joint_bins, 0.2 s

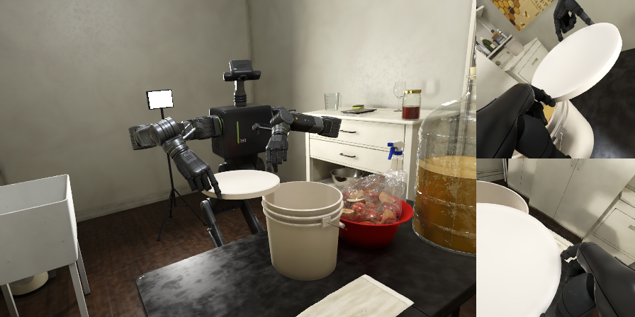R joints 103 71 -89 76 106 -63 0, 550 -437 288, -3 26 -97, 99 15 1, 73, tips 15 -13 123, 16 105 123, 6 44 75, -10 40 66, -21 39 60. L joints 87 11 -76 100 52 -65 45, 476 -146 273, 16 -18 -97, -66 71 -24, 67, tips 15 13 123, 16 -95 126, 6 -43 74, -10 -40 66, -21 -39 60. Torso joints 264. Camera 1332 -743 595, -85 46 -25, 49 87 -8

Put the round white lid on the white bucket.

129 111 125 124 121 134 144 152 127 129 128 128 126 129 128 128 128 128 128 128 128 128 128 127 144 133 121 145 139 101 190 128 128 128 128 128 128 128 128 128 128 128 128 128 128 128 127
